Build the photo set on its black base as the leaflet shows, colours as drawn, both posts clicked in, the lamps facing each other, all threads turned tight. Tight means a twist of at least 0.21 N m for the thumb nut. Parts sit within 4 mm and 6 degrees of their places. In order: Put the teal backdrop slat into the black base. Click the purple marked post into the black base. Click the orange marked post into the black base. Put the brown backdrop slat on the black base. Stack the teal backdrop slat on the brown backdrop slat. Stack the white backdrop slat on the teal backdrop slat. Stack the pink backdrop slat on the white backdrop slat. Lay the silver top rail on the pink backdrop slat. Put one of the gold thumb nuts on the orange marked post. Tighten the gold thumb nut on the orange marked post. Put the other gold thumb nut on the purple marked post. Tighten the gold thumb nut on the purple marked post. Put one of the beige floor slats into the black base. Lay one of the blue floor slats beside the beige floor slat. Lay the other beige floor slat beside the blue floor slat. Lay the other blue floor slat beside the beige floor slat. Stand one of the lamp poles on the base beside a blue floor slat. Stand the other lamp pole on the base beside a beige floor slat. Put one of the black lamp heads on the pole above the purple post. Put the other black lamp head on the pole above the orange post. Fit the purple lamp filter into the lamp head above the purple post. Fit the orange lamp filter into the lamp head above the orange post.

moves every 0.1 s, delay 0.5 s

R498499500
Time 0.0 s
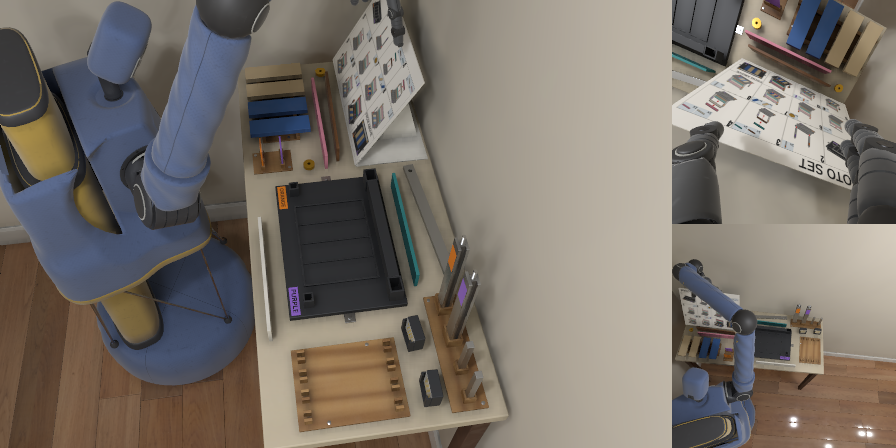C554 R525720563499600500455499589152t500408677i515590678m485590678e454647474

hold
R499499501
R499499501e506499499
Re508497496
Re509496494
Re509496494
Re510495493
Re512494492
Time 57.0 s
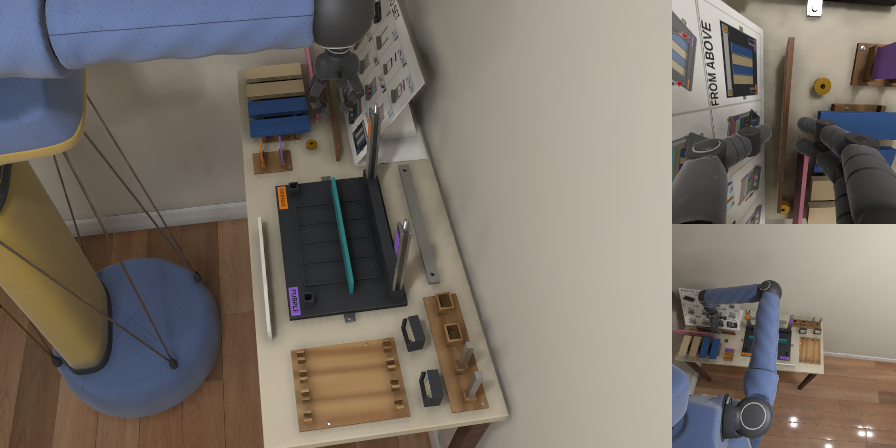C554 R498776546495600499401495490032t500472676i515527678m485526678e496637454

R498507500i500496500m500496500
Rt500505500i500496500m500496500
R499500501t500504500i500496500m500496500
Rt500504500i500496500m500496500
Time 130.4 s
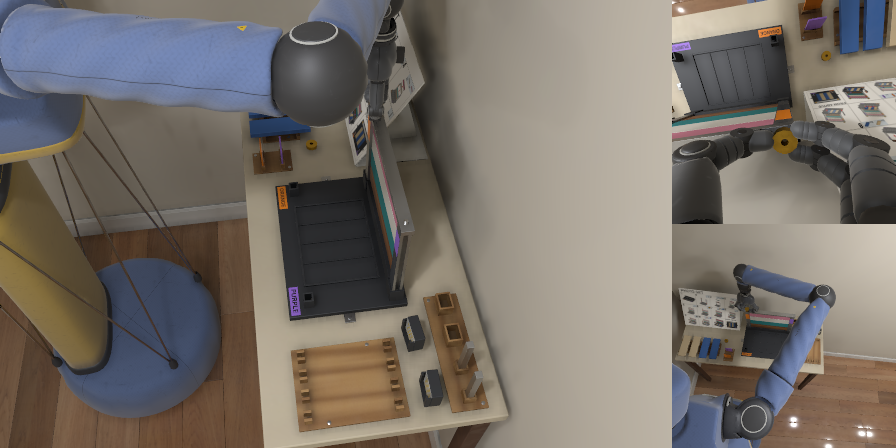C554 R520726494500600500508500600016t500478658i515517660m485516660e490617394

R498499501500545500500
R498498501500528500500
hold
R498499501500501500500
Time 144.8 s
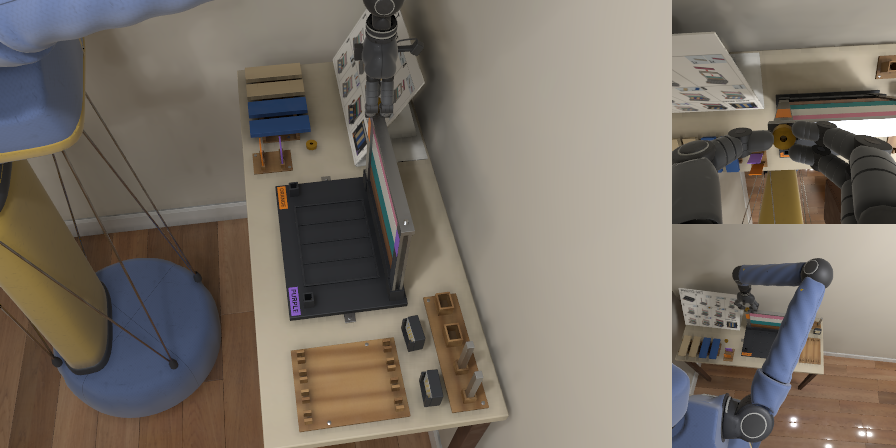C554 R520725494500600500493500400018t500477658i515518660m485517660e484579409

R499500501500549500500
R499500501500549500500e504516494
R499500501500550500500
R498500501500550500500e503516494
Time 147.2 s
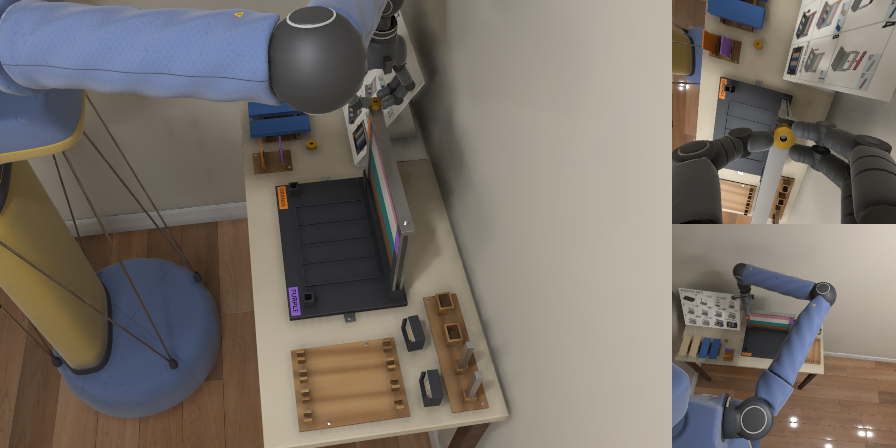C554 R520725494500600500597500525018t500477659i515518660m485517660e490612395

R499499501500497500500t500499500i500500501m500501500e500494504
R498499501499489500500t500498500i500502500m500502500e500491504
R498499501500479500500t500497500i500503500m500503500
R499500501500469500500t500496500i500504500m500504500e499494500
R499499501500459500500t500496500i500506500m500507500
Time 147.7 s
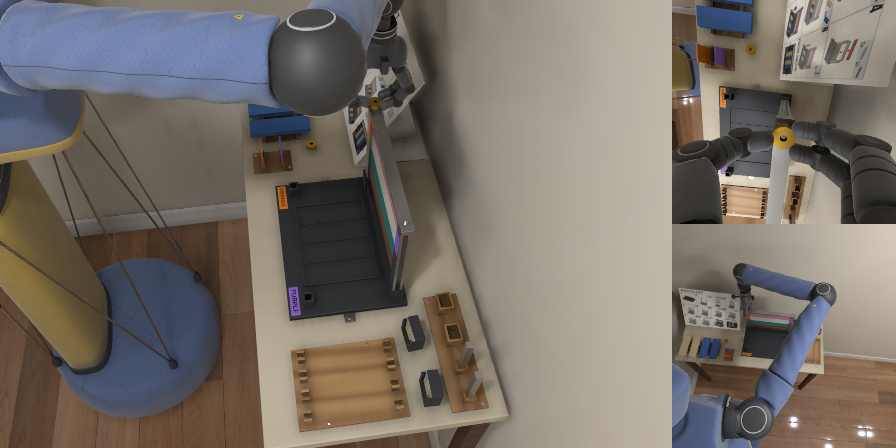C554 R520725494500600500598500518018t500477659i515518661m485517660e490613395

R498498501500453499500t500499500m500507500
R498498501500451499500i500503499m500504500e499490503
R499498501500451500500
R499498501500452500500t500501500
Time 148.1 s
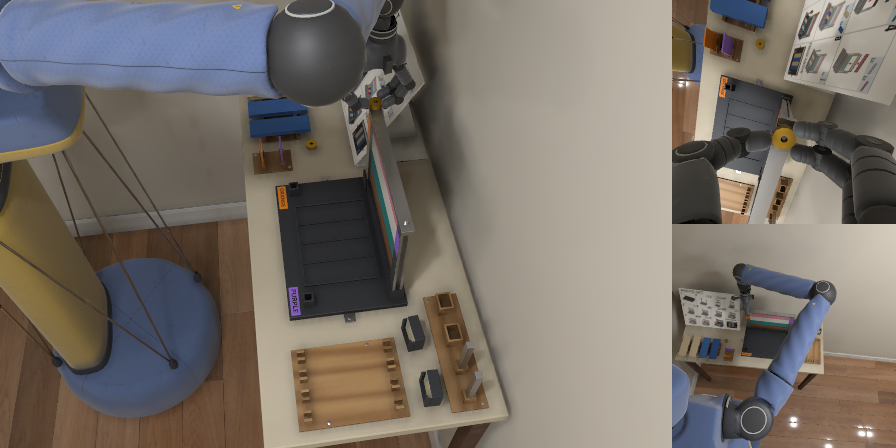C554 R520725494499600500592500540023t500474659i515520661m485519660e489610395

R499499501500451500500e498489503
R499499500500452500500
R498498501500452500500
R498497501500451499500e499490506
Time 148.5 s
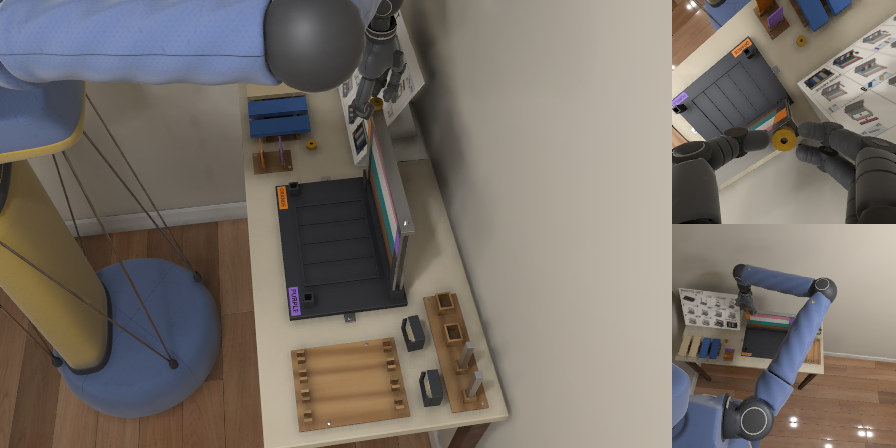C554 R520725494500600500544500590031t500472659i515525660m485525660e489605397

R498499501500451499500
R498499501500451500500e498487506
R499499500499451500500
R499498501500452500500
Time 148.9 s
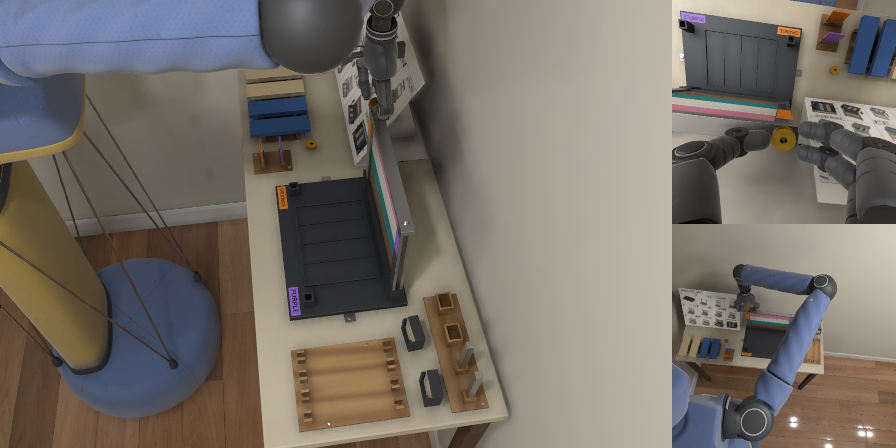C554 R520725494499600500473500596030t500473659i515525660m485525660e488600398

R498498502500452500500e498489506
R498498500500451499500
R499498501500452499500e498488509
R499498501500451500500
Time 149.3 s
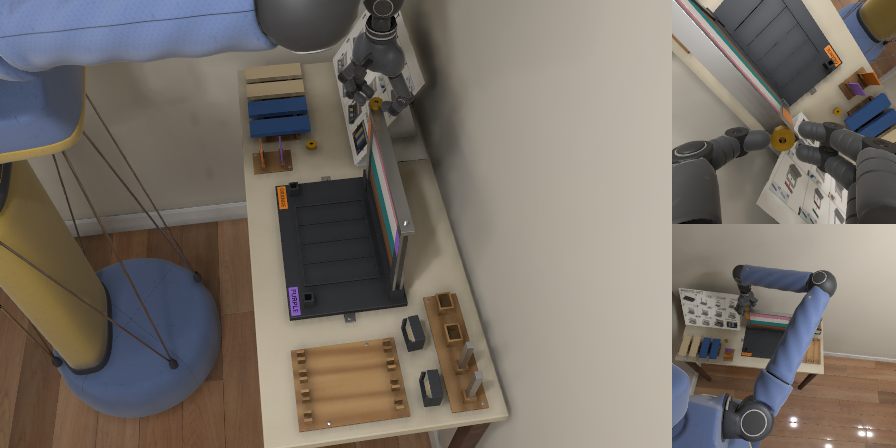C554 R520725494500600500420499560030t500473659i515525660m485525660e487595401

R499499501500452500500e497487508
R499499501500452500500
R498498501500451500500
R499498500500451500500e497487509
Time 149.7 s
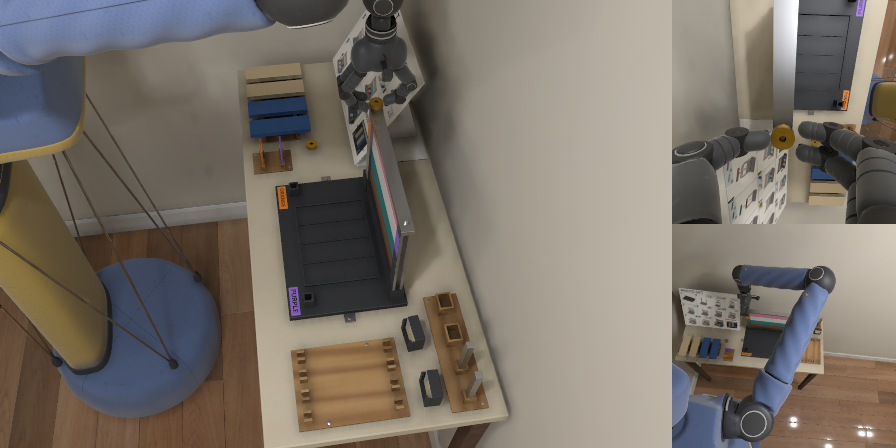C554 R520725494500600500400500491030t500473659i515525660m485525660e486589404

R499498500500451500500
R498498501500452500500
R498498501500452499500e496487511
R499499501500452500500
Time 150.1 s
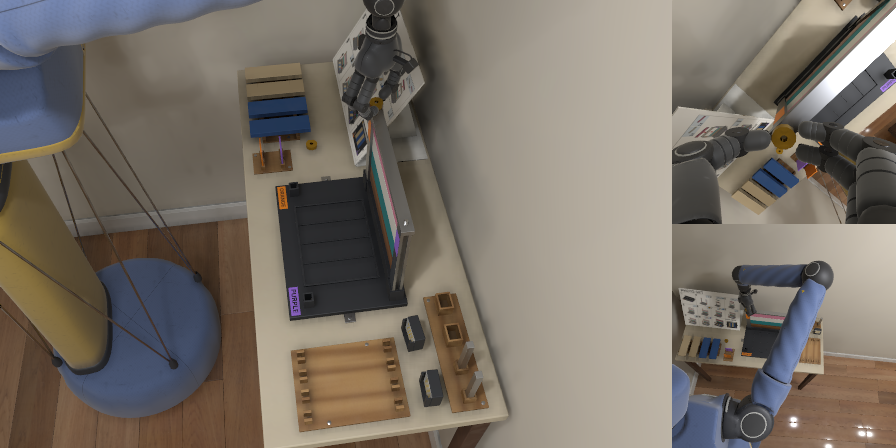C554 R520725494500600500433500426030t500473659i515525660m485525660e485582408

R499498501500451500500
R498498501500449500500e495486514
R498499500500449500500
R499498500500452500500
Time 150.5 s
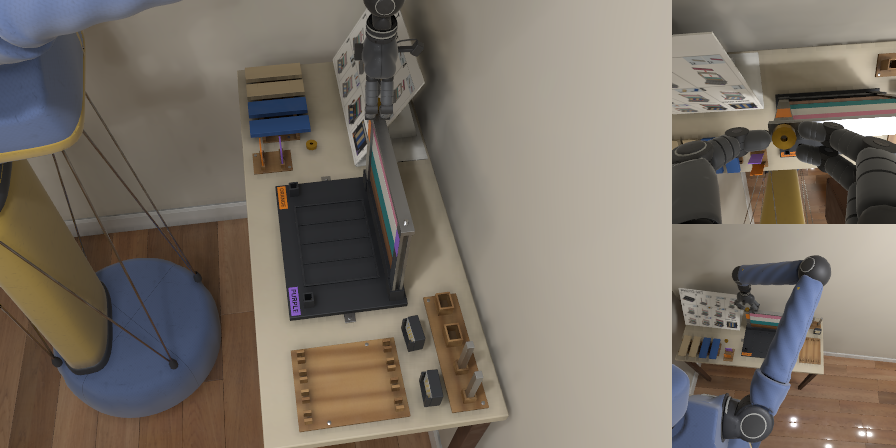C554 R520725494500600500509500400030t500473659i515525660m485525660e483576412

R498498501500469500500
R498498501500488500500
hold
hold
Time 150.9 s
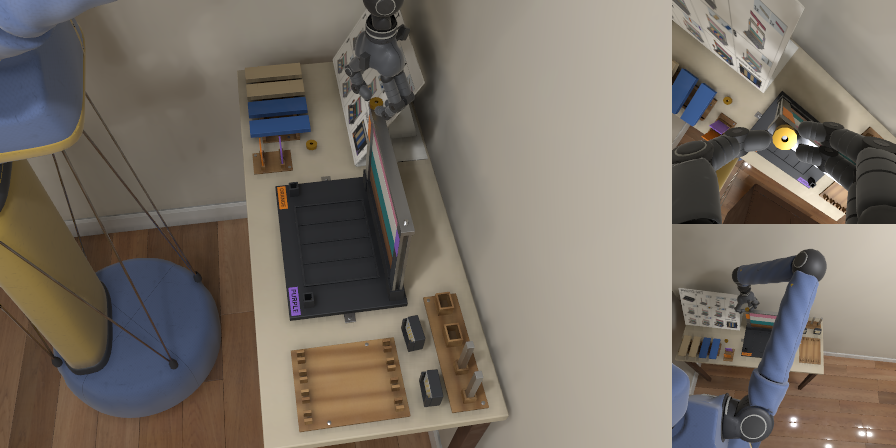C554 R520725494500600500575500434030t500473659i515525660m485525660e480569418

R499499501500502500500t500503500i500497500m500496500
R499499501500504500500t500505500i500495500m500495500e504510493
R498499501500504500500i500495500m500495500e505513489
R498499501500504500500t500504500i500495500m500495500e506514488
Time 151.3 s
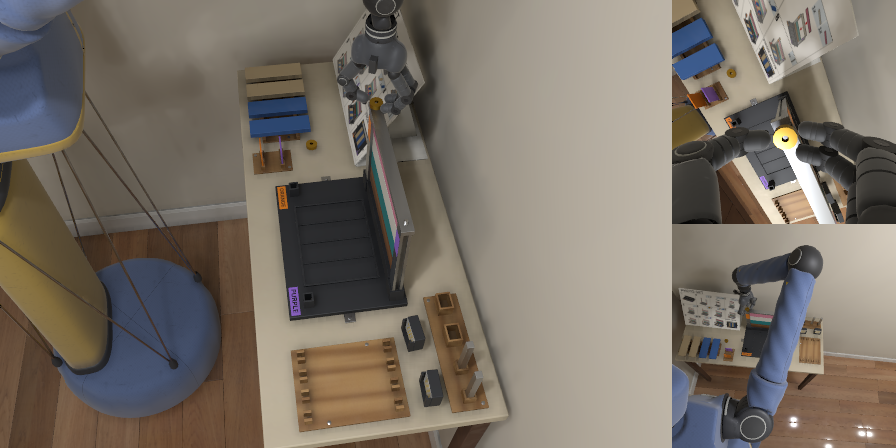C554 R520725494500600500594500467030t500473659i515525660m485525660e479565422

R499498501500508500500t500498500i500495500m500495500e507517487
R499499501500514500500i500499500m500495500
R499499501500528500500i500501500m500495500
R498499502500542499500t500501500i500499500m500499500
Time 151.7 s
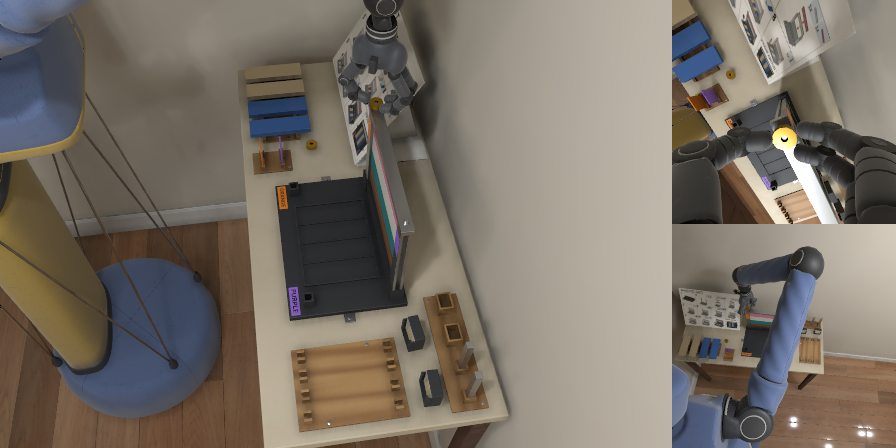C554 R520725494500600500593500463024t500476659i515522660m485522660e479566421

R498500501500549500500t500507497i500495498m500496498
R498499501500549500500t500512495i500491496m500493496
R499499501499550500500t500514493i500489495m500490494e506517492
R499499501499550500500
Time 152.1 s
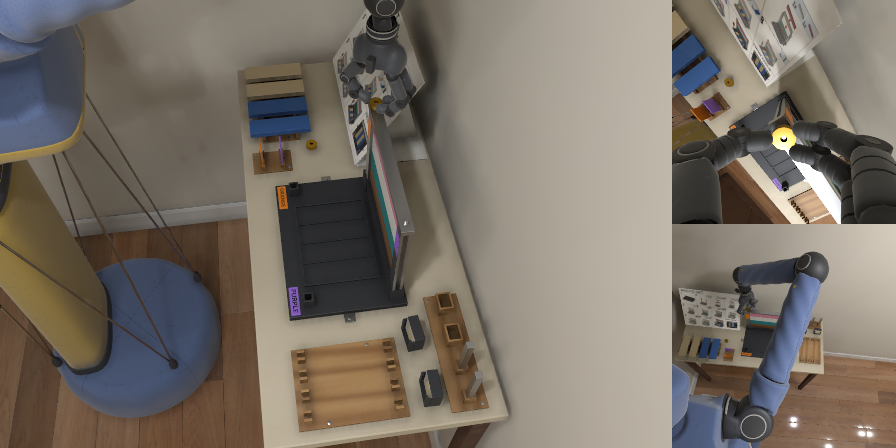C554 R520725494499600500585501448021t500475659i515519660m485517660e481571416

R498499502500549500500t500513494i500488495m500489494
R498499501500550500500e505517491
R499500501500550500500
R499500501500549500500
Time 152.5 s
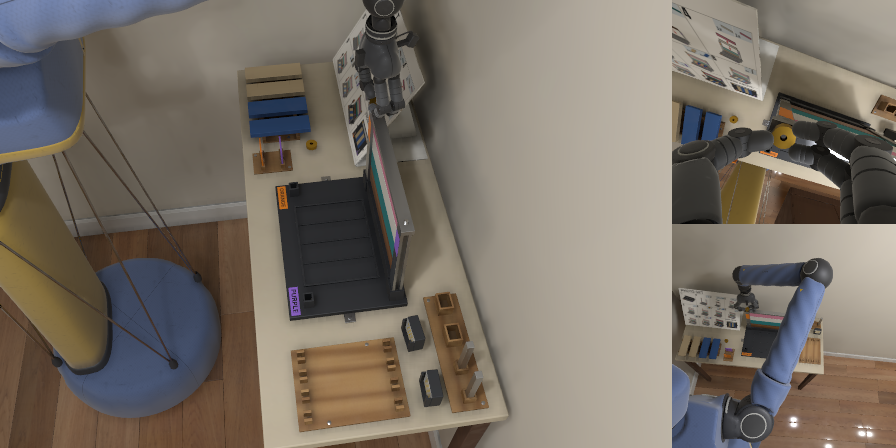C554 R520725494500600500529500404018t500477658i515519660m485517661e483578410

R498500501500549500500e504516493
R498500501500550500500
R499500501500549500500
R499500501500549500500e503515494
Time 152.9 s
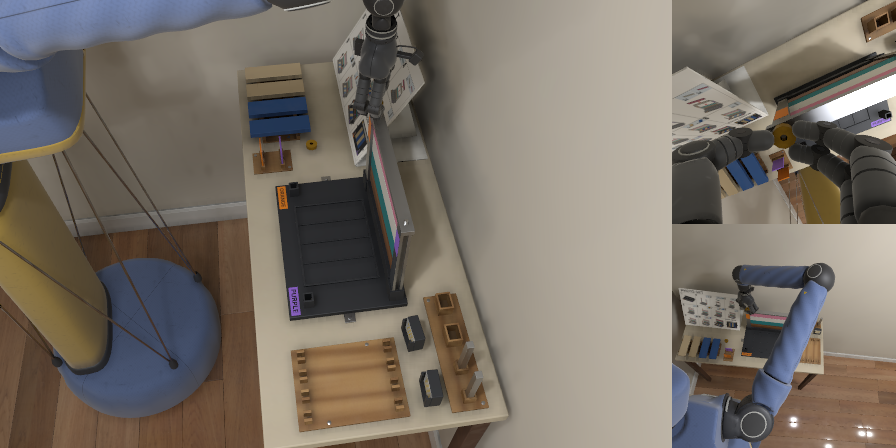C554 R520725494500600500465500406018t500477659i515519661m485517661e485585406

R498500501500549500500
R498500501500548500500
R498500500500549500500e503516494
R498500500500550500500
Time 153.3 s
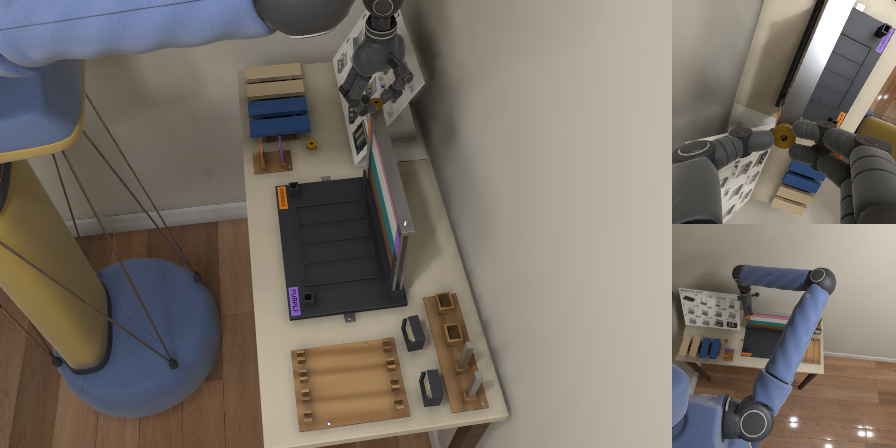C554 R520725494500600500407500464018t500477659i515519661m485517661e487591403

R498500501500549500500
R498500501500548500500e502513496
R498500502500547500500
R498500501500547500500
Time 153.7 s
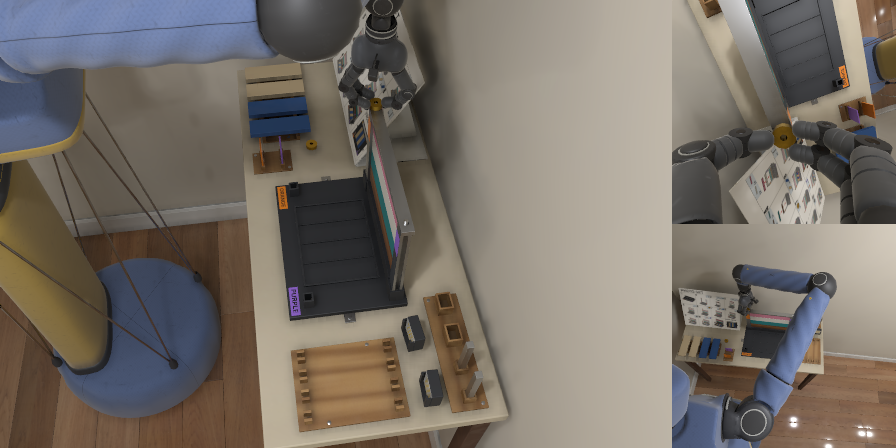C554 R520725494500600500407500537018t500477659i515519661m485517661e488597400

R498499501500548500500e502514497
R498499501500548500500
R498499501500547500500e501511496
R499499501500547500500
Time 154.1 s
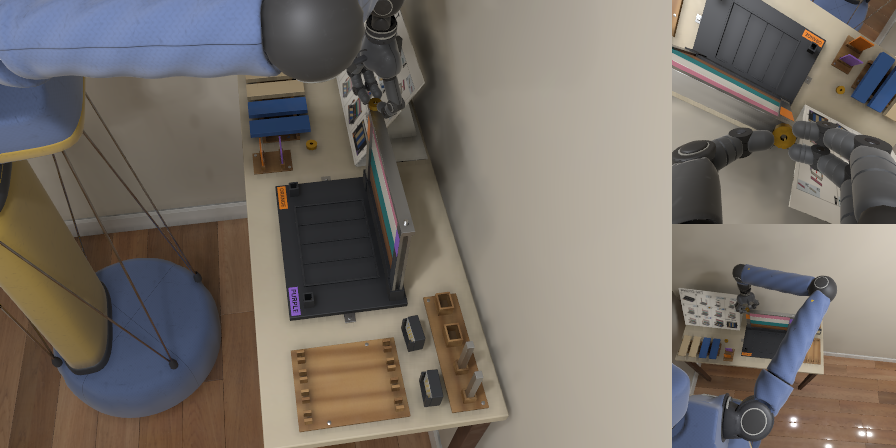C554 R520725494500600500456500590018t500477659i515519661m485517661e489602398

R499499502500547500500
R498499502500547500500e501511497
R498499501500547500500
R498499501500548500500
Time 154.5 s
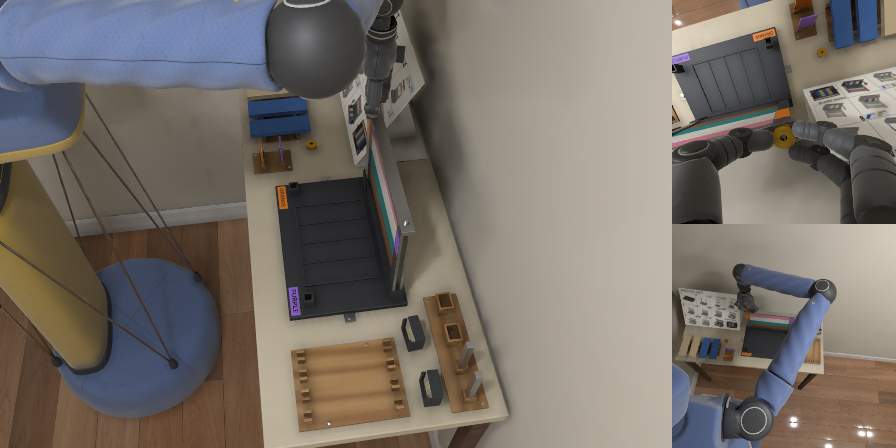C554 R520725494500600500526500596018t500477659i515519661m485517661e489608396

R498499501500536500500e501508499
R499499501499516500500
hold
Rt500511495i500489495
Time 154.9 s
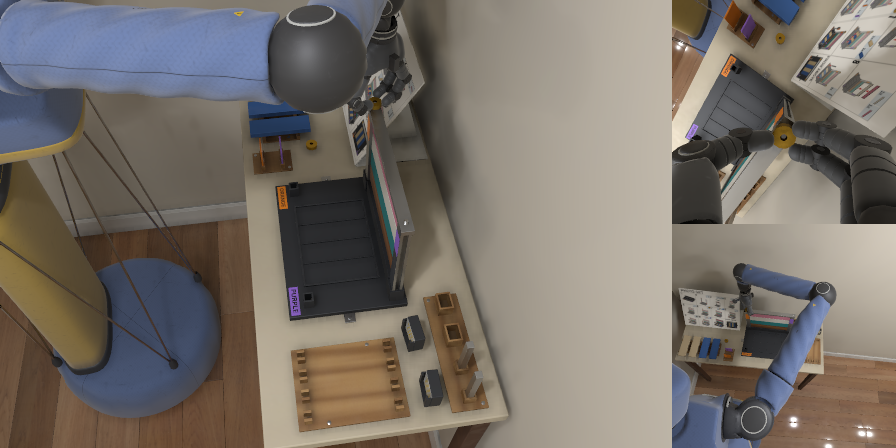C554 R520725494500600500583500556018t500477659i515519661m485517661e490612395

hold
R498499501500498500500t500506497i500495497m500495497
R498499501500496500500t500499500i500500501m500501500e499494499
R498499501500490500500t500498500i500502500m500502500e499491501
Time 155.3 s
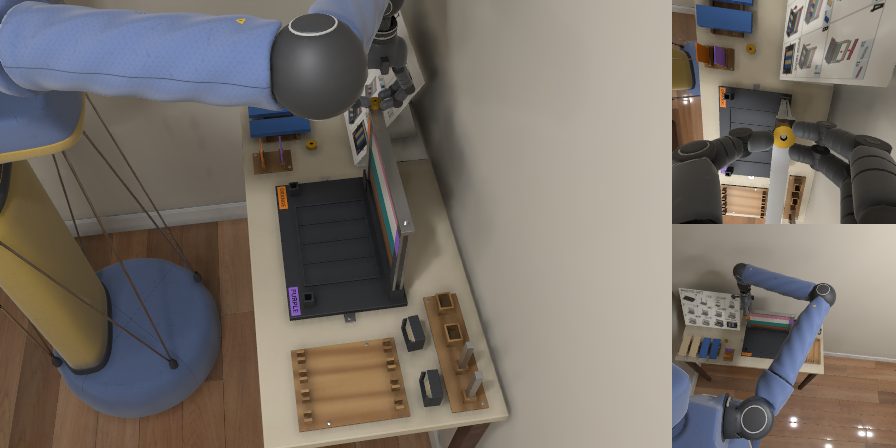C554 R520725494500600500598500518018t500477659i515519661m485517661e490614395

R498499501500480500500t500497500i500503500m500503500
R499499501500468500500t500496500i500504500m500504500
R499499501500459499500t500495500i500506500m500508500e499492501
R499499501500454499500t500498500
